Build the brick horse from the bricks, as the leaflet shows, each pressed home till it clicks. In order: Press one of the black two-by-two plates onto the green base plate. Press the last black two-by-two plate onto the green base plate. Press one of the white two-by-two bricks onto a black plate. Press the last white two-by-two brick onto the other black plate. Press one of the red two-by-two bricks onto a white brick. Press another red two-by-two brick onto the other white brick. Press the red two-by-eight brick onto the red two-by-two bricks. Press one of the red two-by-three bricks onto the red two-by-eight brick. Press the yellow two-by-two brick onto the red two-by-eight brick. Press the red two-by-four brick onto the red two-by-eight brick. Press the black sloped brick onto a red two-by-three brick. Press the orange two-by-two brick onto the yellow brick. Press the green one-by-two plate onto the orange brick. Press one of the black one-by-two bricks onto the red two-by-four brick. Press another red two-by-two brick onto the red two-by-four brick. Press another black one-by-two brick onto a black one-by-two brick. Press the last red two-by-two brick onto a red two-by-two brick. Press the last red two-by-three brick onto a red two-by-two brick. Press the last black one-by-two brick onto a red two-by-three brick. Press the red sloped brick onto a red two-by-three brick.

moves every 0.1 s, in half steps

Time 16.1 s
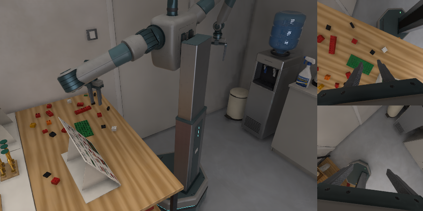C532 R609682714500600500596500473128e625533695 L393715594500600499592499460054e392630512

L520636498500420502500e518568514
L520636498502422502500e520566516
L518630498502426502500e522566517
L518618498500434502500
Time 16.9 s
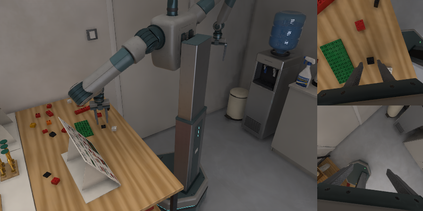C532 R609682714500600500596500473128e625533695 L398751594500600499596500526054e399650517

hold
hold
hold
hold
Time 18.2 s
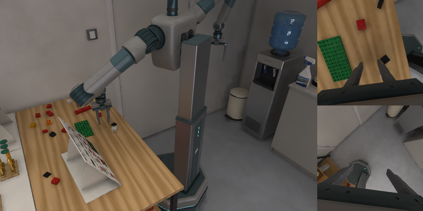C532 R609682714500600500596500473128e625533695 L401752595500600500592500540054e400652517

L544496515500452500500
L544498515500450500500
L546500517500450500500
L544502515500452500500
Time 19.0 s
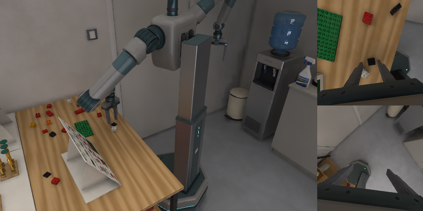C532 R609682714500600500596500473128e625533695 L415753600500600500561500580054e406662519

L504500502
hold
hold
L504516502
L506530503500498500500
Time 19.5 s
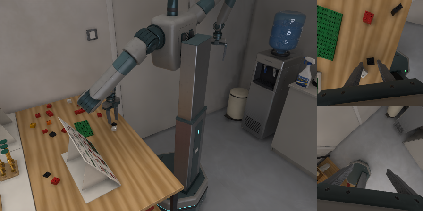C532 R609682714500600500596500473128e625533695 L415753600500600500559500581054e407662519

L506534503
L504524502
L502512500
hold
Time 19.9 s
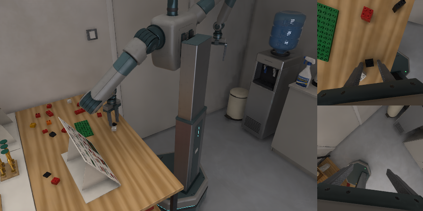C532 R609682714500600500596500473128e625533695 L416758601500600500558500581054e408665520

hold
hold
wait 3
L500498498500500500460
L500498498500500500460
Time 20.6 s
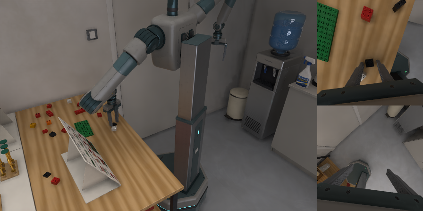C532 R609682714500600500596500473128e625533695 L416758601500600500558500581033e408665520

L500498500500500500460
L500500500500500500475
hold
hold
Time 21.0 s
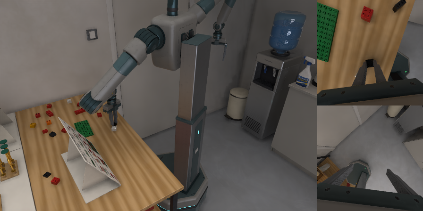C532 R609682714500600500596500473128e625533695 L416758601500600500558500581024e408665521

L500486498e492490499
L498464496e485480494
L485450490500504500500
L467452480500508500500
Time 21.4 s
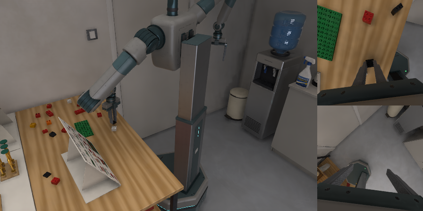C532 R609682714500600500596500473128e625533695 L415754600500600500559500581024e406662520

L444460466500516500500
L420470455500524498500
L401478445500530498500
L392484440500534500500
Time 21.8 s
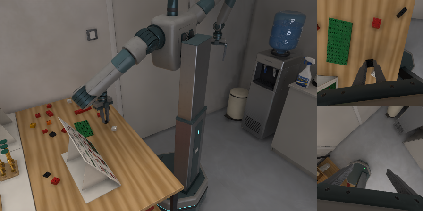C532 R609682714500600500596500473128e625533695 L401748593500600499570500571024e403653514

L388490439500536500500
L388498439500536502500
L390504441500534502500
L394510440500532502500
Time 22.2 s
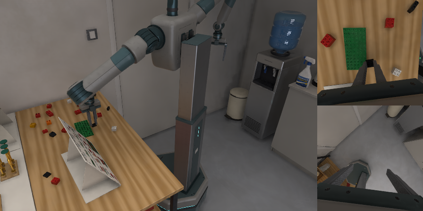C532 R609682714500600500596500473128e625533695 L382748583500600500583500556024e400644510

L407514449500528500500
L429520458500520500500
L453520473
L476520487
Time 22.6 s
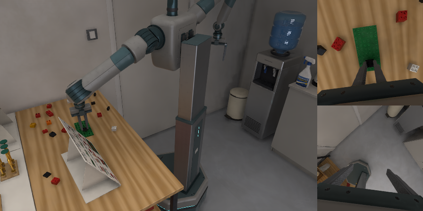C532 R609682714500600500596500473128e625533695 L371751577501600500589500546024e399642509

L491514495500502502500
hold
L502502498
hold
hold
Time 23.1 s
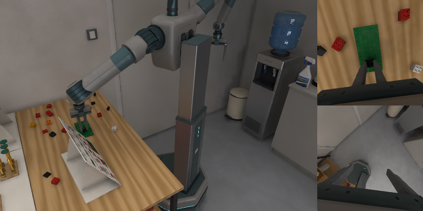C532 R609682714500600500596500473128e625533695 L370753577500600500589500546024e400643510

L504504500500502500500
L506510501
L506512501
L504508500500502500500e497498504
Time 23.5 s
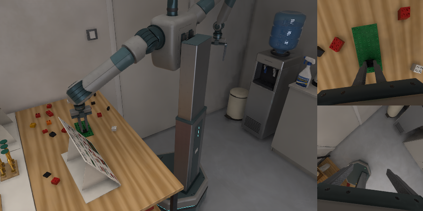C532 R609682714500600500596500473128e625533695 L370755577500600500589500545024e400644510

L502502500
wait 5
L500498500
L500500500
L500502500
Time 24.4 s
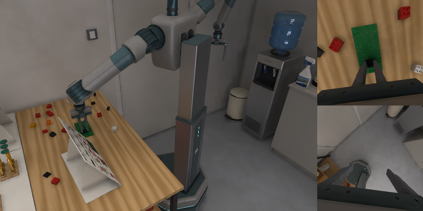C532 R609682714500600500596500473128e625533695 L370755577500600500590500544024e399643511

L500506500
L502510500
L502514500
L502520500
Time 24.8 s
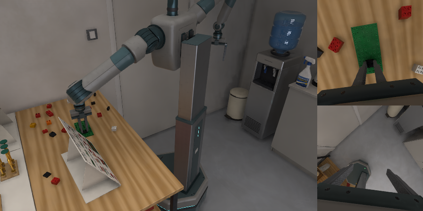C532 R609682714500600500596500473128e625533695 L370756577500600500590500544024e399644511

hold
hold
L502506498
L502500498
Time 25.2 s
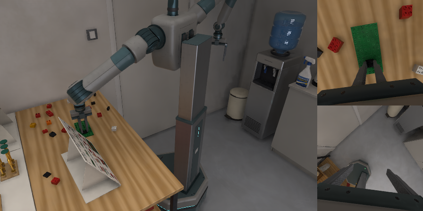C532 R610682714499600500596501473128e625533695 L370757577500600500590500544024e399644512

L502498498
hold
hold
hold
L502498500502500500515
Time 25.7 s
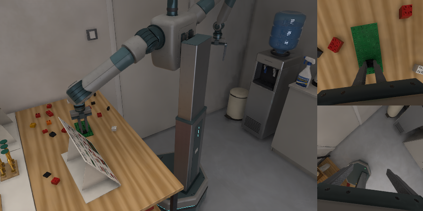C532 R609682714500600500596500473128e625533695 L370757577500600500590500544024e399644511

L502498500502500500513
hold
hold
L500494500
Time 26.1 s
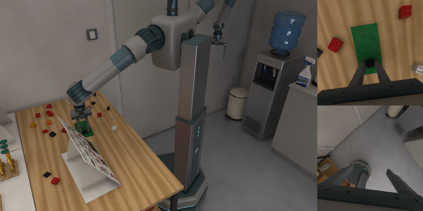C532 R609682714500600500596500473128e625533695 L370757577500600500590500544037e399644511

L494478497
L483458492500498500500
L455450477500496500500
L427454462500492500500
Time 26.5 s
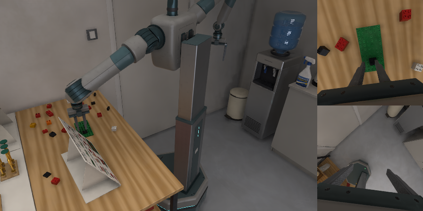C532 R609682714500600500596500473128e625533695 L367752575500600500589500545037e399641509

L403460447500486500500
L392462438500482500517
L391460428500478500500
L394458422500478500500
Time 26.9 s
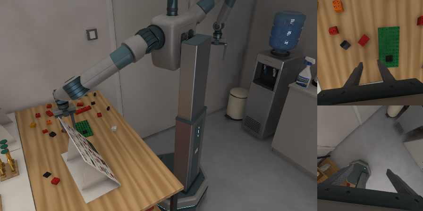C532 R609682714500600500596500473128e625533695 L347744565501600501584499554054e397637509

L403456413498476500500
L410454406498476502500
L421452397498474502500
L432450389500474502500
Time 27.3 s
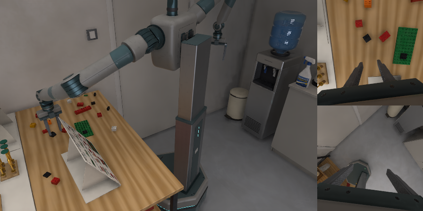C532 R609682714500600500596500473128e625533695 L332737549501600500575499566054e396633508

L448448381500472502500
L463450375500472502500
L481450371500472500500
L497456371498474500500
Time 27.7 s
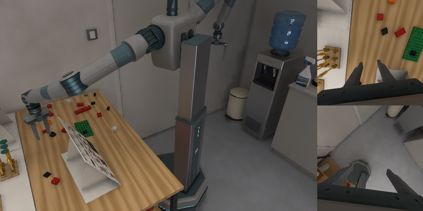C532 R609681714500600500596500473128e625533695 L325729528500600501563499577054e398628503

L508478382498476500500
L517504393498480502500
L526538400500482500500
L532564399500482500500
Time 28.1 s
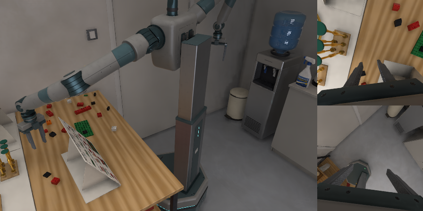C532 R609682714500600500596500473128e625533695 L327729512500600500555500584054e402625497

L539578401500482500500
L544582400498482500500
L551580401498484502500
L553574407498488502500
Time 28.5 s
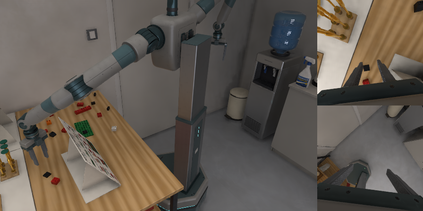C532 R609681714500600500596500473128e625533695 L335745493500600500545499589054e405630496

L549560422
L539544441500496500500
L524526465
hold
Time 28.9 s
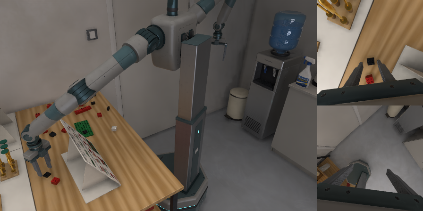C532 R609681714500600500596500473128e625533695 L341753483500600501543499590054e408635495

hold
hold
hold
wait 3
L502496502
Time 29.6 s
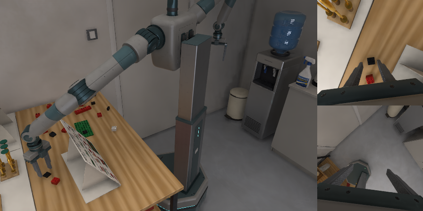C532 R609681714500600500596500473128e625533695 L341753483500600500543499590054e408635495

hold
hold
hold
L503514506
L505528509498502502500
